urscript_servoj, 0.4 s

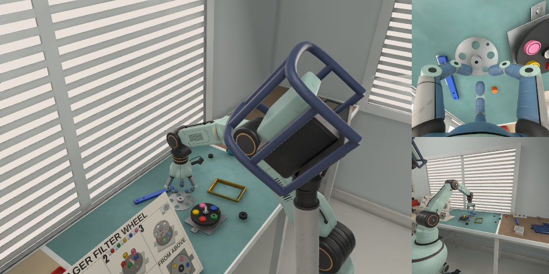R joints -1 32 77 0 61 -133, 564 13 65, 0 0 -100, -70 71 0, 32, tips 0 -24 132, 20 12 132, -21 12 132. Torso joints 206. Base. Camera -260 769 1017, 57 -62 -53, -73 -68 1
servoj([-0.0210, 0.5608, 1.3378, -0.0006, 1.0651, -2.3241])
rq_move(198)
set_thumb([0.000, -0.024, 0.132])
set_index([0.020, 0.012, 0.132])
set_middle([-0.021, 0.012, 0.132])
set_torso([0.206])
set_base([0.000, 0.000, 0.0000])

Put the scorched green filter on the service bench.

servoj([-0.0275, 0.3854, 1.5909, -0.0070, 0.9937, -1.7251])
rq_move(199)
set_thumb([0.000, -0.024, 0.133])
set_index([0.020, 0.011, 0.132])
set_middle([-0.020, 0.011, 0.132])
set_base([0.000, 0.000, -0.0001])
